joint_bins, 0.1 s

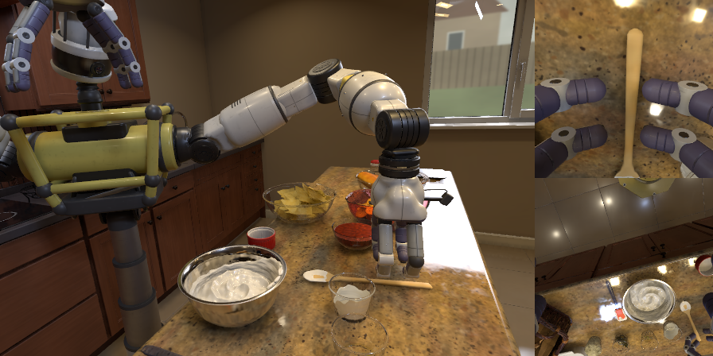R joints 145 -2 -93 67 -37 105 124, 449 129 523, 0 0 -100, -67 74 0, 202, tips 29 -117 235, 29 116 235, -29 116 235, -29 -116 235. L joints -25 117 10 90 -64 74 -17, 608 805 41, -1 -1 -100, 93 -37 -1, 37, tips 29 31 213, 29 -32 212, -29 -31 212, -29 32 212. Torso joints 594. Camera 1236 432 471, -96 13 -26, 15 99 -6

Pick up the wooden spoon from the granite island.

128 128 128 128 128 128 128 255 128 128 128 128 128 128 128 128 128 128 128 128 122 129 130 124 129 126 124 45 128 130 130 128 131 127 128 132 127 128 124 127 128
